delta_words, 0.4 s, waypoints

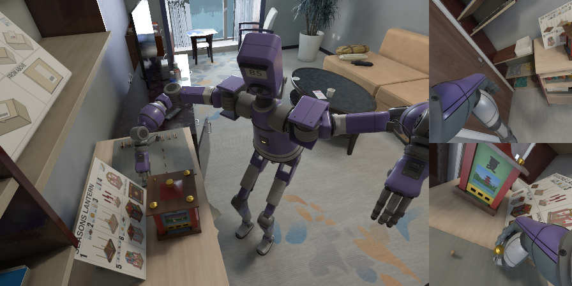R -362 842 778, 0 100 4, 7 4 -100, 18, tips 16 32 124, 24 63 125, 6 66 125, -10 42 56. L 426 525 371, 0 100 0, 66 0 75, 96, tips 15 12 123, 21 -106 124, 4 -106 125, -13 -107 122. Base. Camera 893, -3 63 77, 100 4 0

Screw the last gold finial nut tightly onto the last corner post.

R right 14 up 68 near 23 ccw 3 close 15t501519494i499491497m500490496r500500500 L right 0 B500500500
